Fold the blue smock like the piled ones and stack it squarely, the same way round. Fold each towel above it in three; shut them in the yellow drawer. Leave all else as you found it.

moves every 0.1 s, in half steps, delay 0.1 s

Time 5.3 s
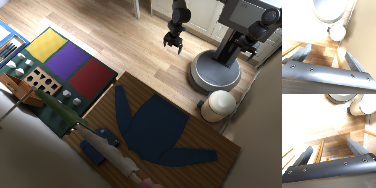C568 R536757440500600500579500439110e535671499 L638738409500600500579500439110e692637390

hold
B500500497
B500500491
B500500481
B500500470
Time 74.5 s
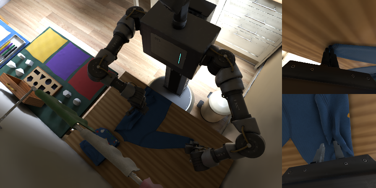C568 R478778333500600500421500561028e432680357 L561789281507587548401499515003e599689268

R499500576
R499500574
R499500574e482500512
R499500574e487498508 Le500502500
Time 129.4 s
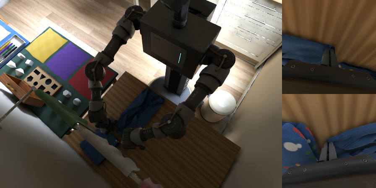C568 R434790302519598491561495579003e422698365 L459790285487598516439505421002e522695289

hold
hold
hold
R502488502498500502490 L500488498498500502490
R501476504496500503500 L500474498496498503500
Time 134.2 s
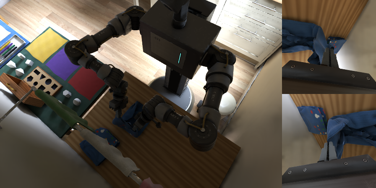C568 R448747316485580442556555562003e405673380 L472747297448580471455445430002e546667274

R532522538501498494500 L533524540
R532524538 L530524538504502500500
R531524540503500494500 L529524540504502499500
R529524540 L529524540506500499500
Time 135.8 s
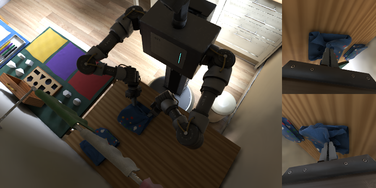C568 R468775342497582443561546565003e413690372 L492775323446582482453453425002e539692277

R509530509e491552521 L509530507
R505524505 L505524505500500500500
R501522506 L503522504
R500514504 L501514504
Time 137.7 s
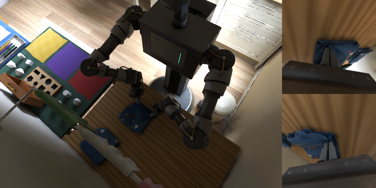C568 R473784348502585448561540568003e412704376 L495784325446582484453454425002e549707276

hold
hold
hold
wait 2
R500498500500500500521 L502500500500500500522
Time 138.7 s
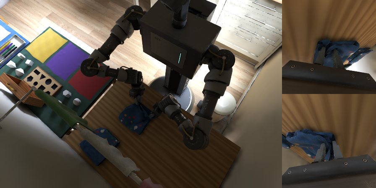C568 R474784348502585448561540568024e412704376 L495784326446582484453454425024e549707276

L504498502
R503496506504498497500 L507496505504500497500
R506494513509498493500 L511496509509502493500
R506492515511498491500 L511492511511502491500
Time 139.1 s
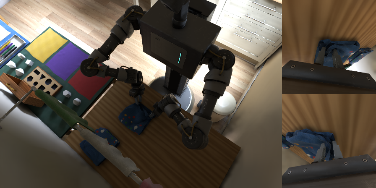C568 R474783349504586450562538569024e412703375 L496783326447583485452456424024e547705276

R504490515513498492500 L513490510511502489500
R494480513513498490500 L514478502514504488500
R484466512515496490500 L513466494518504486500
R478456511516496488500 L511458489518504486500
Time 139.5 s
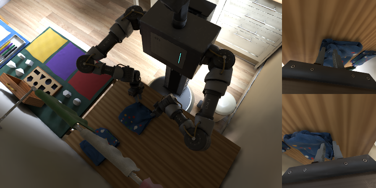C568 R474780352510590458563527573024e408700379 L499780328453588494447467422024e549700275

R474456511516496488500 L516458488520504484500
R454464512518496486500 L524462473520504482500
R434472514518496486500 L532470458522506483500
R421474516518496486500 L537476448522506483500e591460479
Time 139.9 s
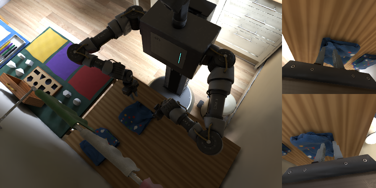C568 R466772355519593469562513577024e398690390 L502772323464593508442484420024e559690270

R426476515518496486500 L536476452522506485500
R452484510 L524482469515504490500
R481494504
R498500500502500498500 L502500498
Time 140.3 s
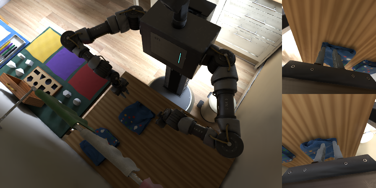C568 R454768357527594479561501579024e389685407 L508768315472594521439500421024e574683267

hold
R500500500500500500500
R498502486500500502503 L485504494498500498500
R494508455503500504500e515490458 L456508482497500496500
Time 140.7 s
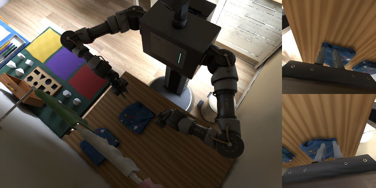C568 R454768357527594479561500579024e389685407 L508768315472594521439500421024e575683267

R487512430505500507500 L431512471495500493500
R484514419505500507500 L424514466495500493500
R484514419505500507500 L424512466495500493500
R487512424505500507500 L425510470495498493500
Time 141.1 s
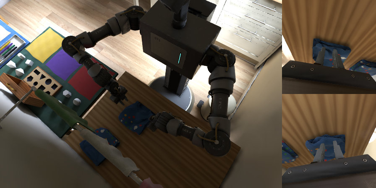C568 R452770343524596483561499579027e393684397 L495771309477596518439500421024e563683268

R487512424505500509500 L425510470493498493500
R488512422503500508500 L427512469493500493500
R491520428503500506500 L433522475495500495500e430500528
R500534450 L449534488e451514522
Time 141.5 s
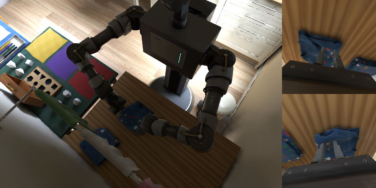C568 R449773327519597486561500579027e401684384 L480773303482597514439500421024e548683273

R506540470 L470538498
R505534489e511520489 L488532502
R500522496 L496524501
R500522502498500500497 L500522500
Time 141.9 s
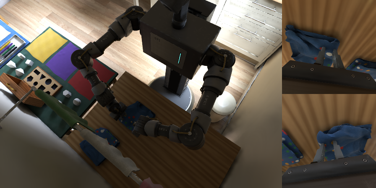C568 R450779322518597487561499579027e406688378 L474779302482597514439500421024e540686276

R500524502500500500496 L502524500
R500522500500500500509 L500522500
R502522500 L500522500
R502522500 L500522500500500500503
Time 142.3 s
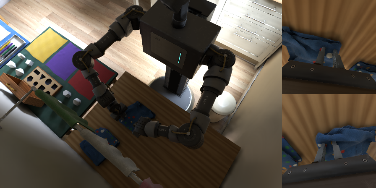C568 R450784322518597487561500579025e407691378 L474784302482597514439500420024e540690277

R500516500 L502518502500500500503
R500510500 L500510502500500500503
L500504500500500500497
hold
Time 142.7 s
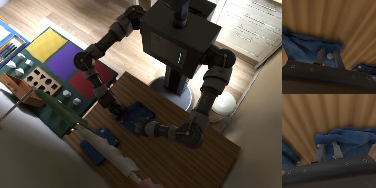C568 R450786322518597486561500579026e407693378 L474787303482597513439500421024e540692277

hold
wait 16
R500478502500500500540 L504476499500500500526
R500450504500500500540 L506450497
R500432504500500500540 L508432497
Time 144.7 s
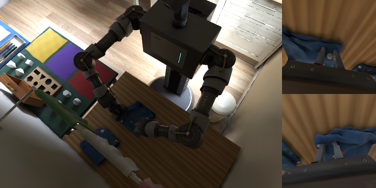C568 R450785322518597486561500579026e407692378 L475785303482597513439500421024e540691277

R503434506500498500540e492452503 L512432498500502500500
R509456505500486502540e501462494 L521450491498510500500
R516482502501474506540e515476480 L533476480496516501500
R520498499501466506539e521486476 L537490474494520503500e536478484
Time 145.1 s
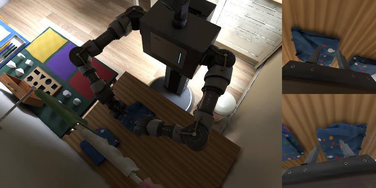C568 R450773323518597486558501581071e405683379 L477773302482597513437499422050e544683274

R520500499501464508500 L539492475494522503500
R522500503499464506500 L539488477494522503500
R522500505499464506500 L539492477494522501500
R520500502501464506500 L539490477494520503500
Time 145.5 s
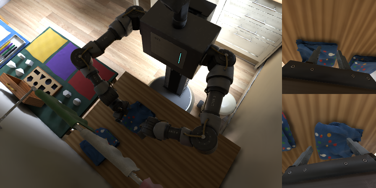C568 R454773323516598491536503593110e410681374 L485771297481598511427494432050e551679271

R520500500501464508500 L537490476494520503500
R520502500501464508500 L539490475494522503500
R522500501499464508500 L539490475494522503500
R520500500499466506500 L539490477494522503500
